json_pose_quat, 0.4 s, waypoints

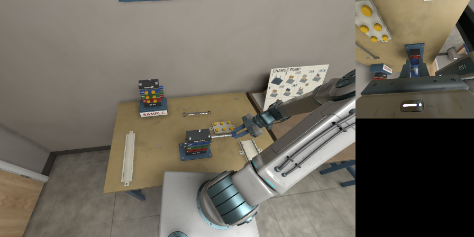R 383 -146 157, -11 63 -77, -99 -16 1, 21. Base. Camera -3 152 807, 59 2 -80, 3 -100 0
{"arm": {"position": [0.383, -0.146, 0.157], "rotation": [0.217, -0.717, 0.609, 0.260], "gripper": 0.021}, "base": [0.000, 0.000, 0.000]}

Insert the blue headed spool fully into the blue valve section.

{"arm": {"position": [0.372, -0.080, 0.158], "rotation": [0.218, -0.717, 0.609, 0.262], "gripper": 0.000}}
